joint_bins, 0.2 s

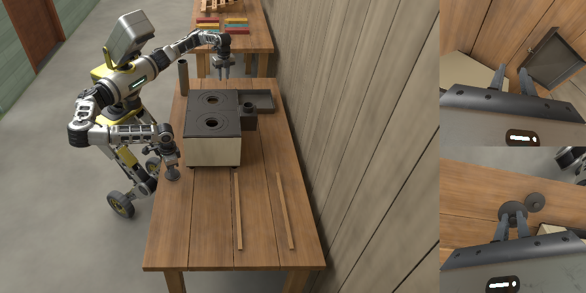R joints 108 45 -112 97 -79 80 -8, 469 -223 106, 1 -1 -100, -83 56 -1, 17. L joints 132 86 -111 115 -79 108 -5, 330 400 203, 0 0 -100, 57 82 0, 30. Torso joints 227. Base. Camera 1127 -850 1065, -40 61 -68, 84 55 -1

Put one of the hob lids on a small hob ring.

146 117 136 121 144 146 132 0 128 128 128 128 128 129 128 71 127 128 128 128
